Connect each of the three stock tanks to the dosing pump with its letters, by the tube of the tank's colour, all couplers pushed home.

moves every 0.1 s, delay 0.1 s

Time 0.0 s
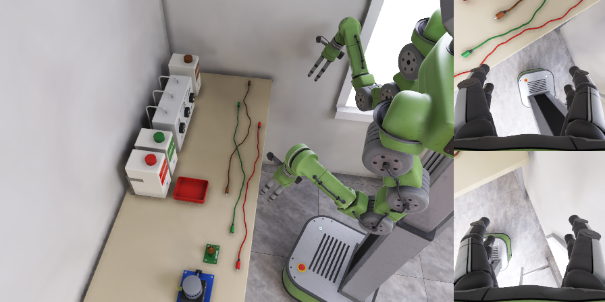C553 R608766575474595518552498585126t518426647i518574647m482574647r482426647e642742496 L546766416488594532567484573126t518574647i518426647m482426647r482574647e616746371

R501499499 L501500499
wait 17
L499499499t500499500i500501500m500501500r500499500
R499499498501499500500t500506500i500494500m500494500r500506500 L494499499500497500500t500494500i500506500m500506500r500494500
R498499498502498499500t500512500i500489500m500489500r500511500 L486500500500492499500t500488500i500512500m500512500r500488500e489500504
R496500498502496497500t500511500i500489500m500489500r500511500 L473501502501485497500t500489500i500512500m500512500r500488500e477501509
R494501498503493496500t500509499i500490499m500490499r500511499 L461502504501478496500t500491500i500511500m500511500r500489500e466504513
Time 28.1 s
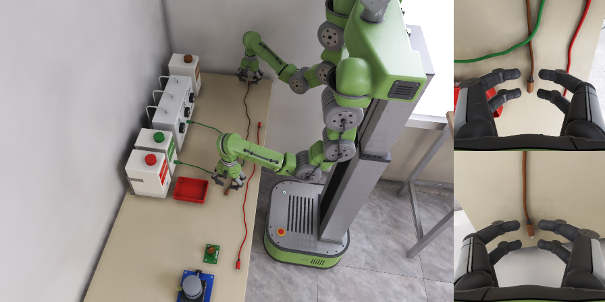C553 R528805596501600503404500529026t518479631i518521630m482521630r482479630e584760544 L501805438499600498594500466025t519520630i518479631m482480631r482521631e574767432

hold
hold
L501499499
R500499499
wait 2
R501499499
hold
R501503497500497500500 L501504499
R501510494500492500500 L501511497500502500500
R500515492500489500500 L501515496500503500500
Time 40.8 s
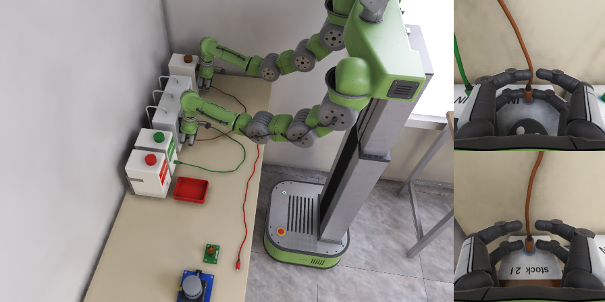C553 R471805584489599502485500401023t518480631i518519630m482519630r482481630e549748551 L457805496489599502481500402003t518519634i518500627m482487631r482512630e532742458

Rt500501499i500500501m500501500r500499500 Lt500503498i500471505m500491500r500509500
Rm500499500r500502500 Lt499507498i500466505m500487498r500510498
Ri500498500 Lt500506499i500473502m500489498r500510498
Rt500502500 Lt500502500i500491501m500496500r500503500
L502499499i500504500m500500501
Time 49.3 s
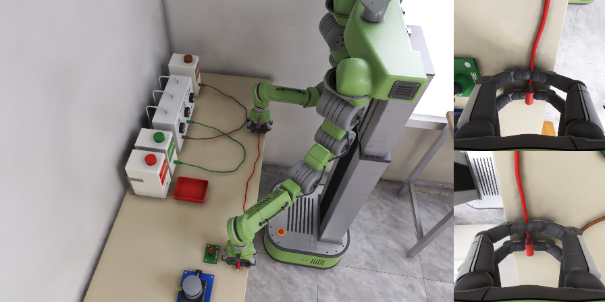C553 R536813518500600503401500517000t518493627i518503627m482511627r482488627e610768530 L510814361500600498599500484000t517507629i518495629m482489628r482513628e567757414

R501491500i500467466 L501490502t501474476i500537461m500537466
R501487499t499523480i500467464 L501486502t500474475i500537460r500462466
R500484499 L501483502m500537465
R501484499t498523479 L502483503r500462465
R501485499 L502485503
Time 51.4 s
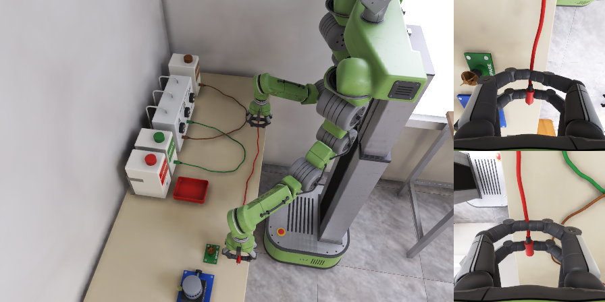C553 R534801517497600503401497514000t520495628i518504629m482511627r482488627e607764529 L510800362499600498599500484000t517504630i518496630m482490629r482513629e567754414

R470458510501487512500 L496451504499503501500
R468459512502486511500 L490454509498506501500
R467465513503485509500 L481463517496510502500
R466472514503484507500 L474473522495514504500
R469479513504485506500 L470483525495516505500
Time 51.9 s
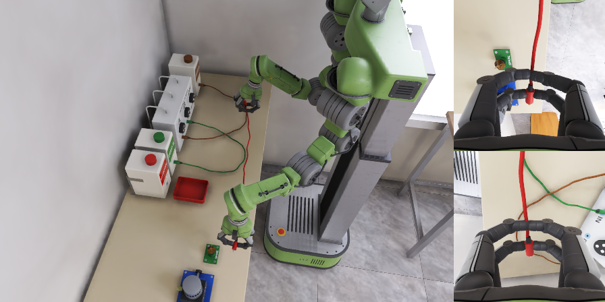C553 R517781522477597502403478489000t520495628i518504629m482511627r482488627e596761527 L505777366497600494597502475000t517504630i518496630m482490629r482513629e564744414

R474485512504486504500 L468489526495517506500
R483492508503490502500 L469494526495517506500
R490495505502494502500 L469496526495517507500
R489495506503493502500 L470497526496518507500
R484493509504489502500 L471497527496518506500
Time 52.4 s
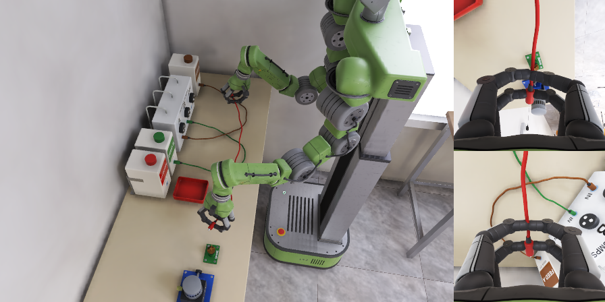C553 R504774528471596502409473467000t520495628i518504629m482511627r482488627e584760528 L487772379484598487584507446000t517504630i518496630m482490629r482513629e559746418

R481494510505487501500 L474498528497518505500
R480495510505486501500 L476498530498518505500
R481496509505484500500 L480499532498519504500
R483496509505484500500 L483498533498519502500
R486497508505483499500 L486499535498519501500
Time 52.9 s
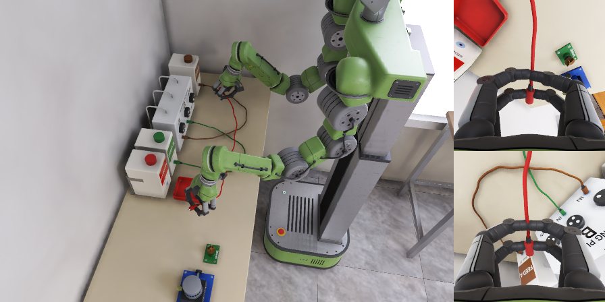C553 R494771532470595502421476444000t520495628i518504629m482511627r482488627e574759529 L473771395471595490560510420000t517504630i518496630m482490629r482513629e556748422

R487499507505483499500 L489499537499519500500
R487501506505483499500 L492501537498519498500
R487504506505482498500 L493503536498518497500
R487508507505482497500 L492507535498518497500
R486512507505483497500 L490511532498518497500
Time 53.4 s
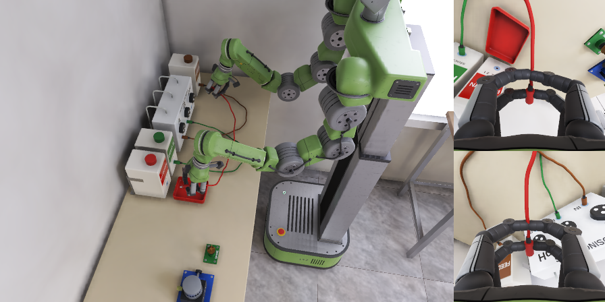C553 R485772536472596502443485419000t520495628i518504629m482511627r482488627e565757531 L466772415471596496528505404000t517504630i518496630m482490629r482513629e553747426

R484521507505483496500 L488519528498518495500e491485507
R483530507504483495500 L486528523498518494500
R482540508503484494500 L484538518498516493500
R482546508503486493500 L482544513498514492500
R485546506502490493500 L485544509499511493500
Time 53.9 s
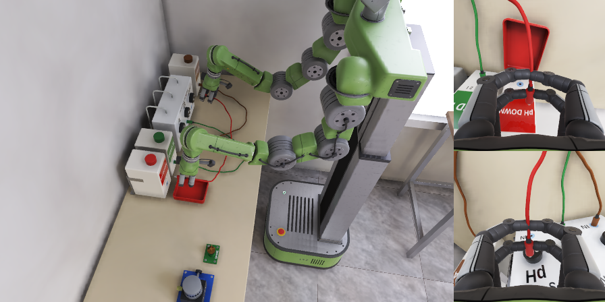C553 R476786540481598501471495404000t520495628i518504629m482511627r482488627e558757532 L459785430481598500496499400000t517504630i518496630m482490629r482513629e546743430

R489541504501493494500 L490540506500507495500
R495529502501496496500 L495529503501504497500
R498517501501498499500 L498517501501502498500
R500507500 L500508500
R502502500500500500500 L501502500
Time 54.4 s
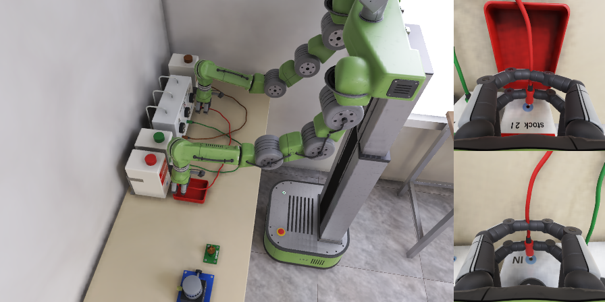C553 R470805542491600502483500401000t520495628i518504629m482511627r482488627e552754533 L453804433491600502483500402000t517504630i518496630m482490629r482513629e536743431

hold
hold
R500499500
hold
hold
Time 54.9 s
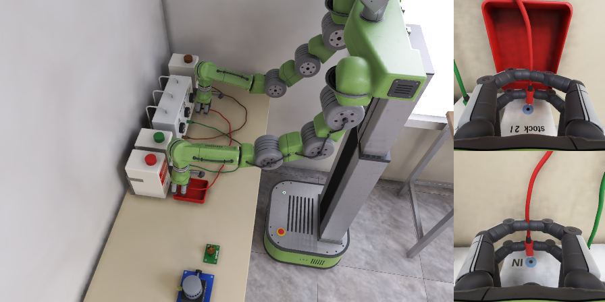C553 R471806542491600502483500401000t520495628i518504629m482511627r482488627e552754533 L453805433491600502483500401000t517504630i518496630m482490629r482513629e536744431

hold
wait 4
R497498499499503498500 L496499502499499497500i500539457
R494497498499506495500 L492498504499498495500
R493497499 L492498503499499496500t501473473
R495499501 L495499502
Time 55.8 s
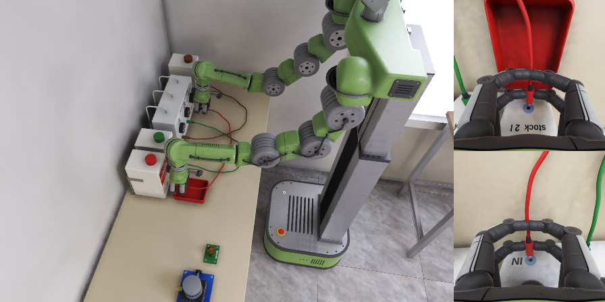C553 R469805542495600501479500402000t520495628i518504629m482511627r482488627e549752533 L451804434495600501484500401000t518505630i518496630m482490629r482513629e532741432

R497499501 L497499501500500501500
R498498501500500501500 L498498501
R498498501500500503500 L498498501501500503500
R497498501501500504500 L497498501501500504500
R496498501501500505500 L496498501500500505500r500460462
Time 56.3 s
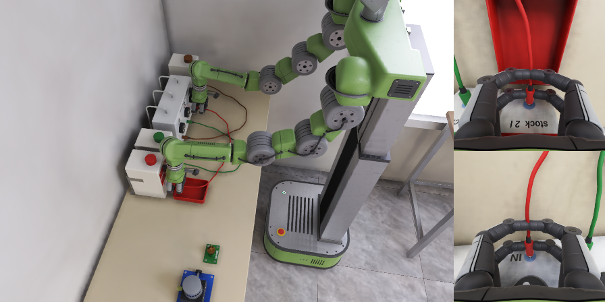C553 R467805542494600501478500402000t520495628i518504629m482511627r482488627e547750534 L449805434495600501485500401000t518505630i518496630m482490630r482513629e530740432

R494497501501500505500m500465468 L494497501500500505500
R493496502 L493496501
R491495502500501502500r500536468 L491494501500500502500
R489494502 L490494502m500539460
R488493502 L489494502
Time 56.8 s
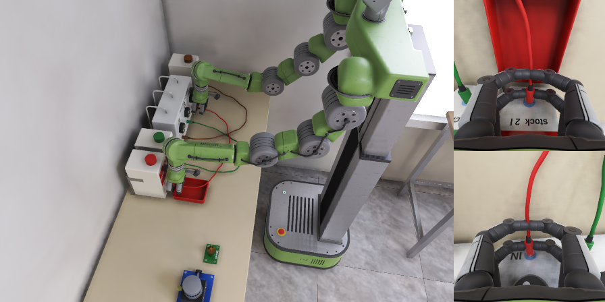C553 R466805542489599503478500403000t520495628i518504629m482511628r482488628e548751533 L448805435490599502485500401000t518505630i518496630m482490630r482513630e531741432

R488493502 L488494502
R486493502 L486493502
R485493503 L487494502
R487494502m500465466r500536467 L487494502r500460461
R487494502500500501500
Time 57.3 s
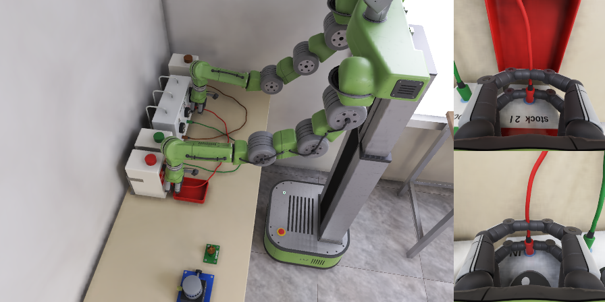C553 R464805543489599503477500403000t520495628i518504629m482511629r482488628e547750534 L447804435490599502485500401000t518505630i518496630m482490630r482513630e529740432

hold
hold
R489495502 L489495501
R492496501 L492496501
R496497500 L496497500500500500500
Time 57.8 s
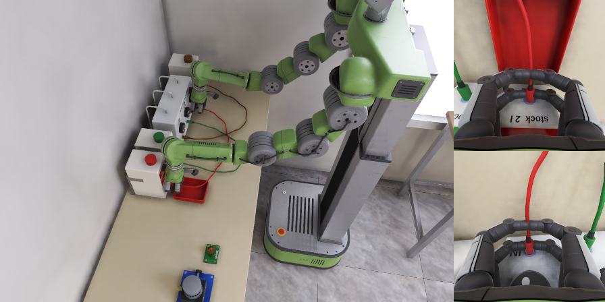C553 R464805543488599503478500402000t520495628i518504629m482511629r482488628e547750534 L447804435490599502485500401000t518505630i518496630m482490630r482513630e529740432

R499498500500500500500 L500499500
R500499500 L501499500
R501498500 L501499500
L501499500
hold
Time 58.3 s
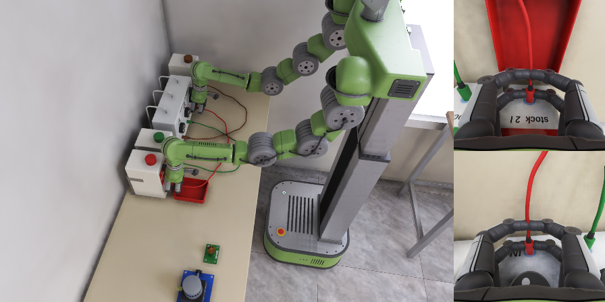C553 R464805543488599503478500402000t520495628i518504629m482511628r482488628e548751533 L447804435490599502486500401000t518505630i518496630m482490630r482513630e530741432

hold
Rt499520482i500468468m500467471r500533472 Lt500476477i500536463m500536465r500462466
Rt499508492i500484485m500480486r500520487 Lt500490490i500519483m500522483r500476484
Rt499492501i500507499m500501499r500500499 Lt500508498i500494497m500499497r500498497
Rt499486503i500517502m500509502r500492502 Lt500515501i500484500m500490500r500507500
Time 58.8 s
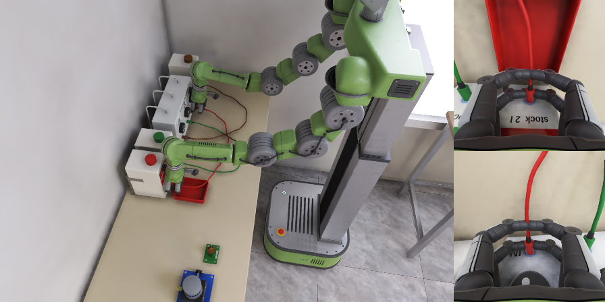C553 R464805543488599503478500402000t519493628i518503628m482511629r482487629e548751533 L447804435490599502485500401000t518506630i518496630m482490631r482513630e531741432

Rt500484504i500520503m500511502r500491502 Lt500517502i500481501m500489500r500508500
R501500500t500490502i500515502m500510502r500492502 Lt500516503i500481503m500489501r500508501
Rt500497500i500505500m500504501r500496501 Lt500505500i500493501m500496500r500504500
Rr500500501 Lt500499500i500500501r500501500
Ri500498500m500499500r500501500 Lt500497500i500503500m500501500r500499500
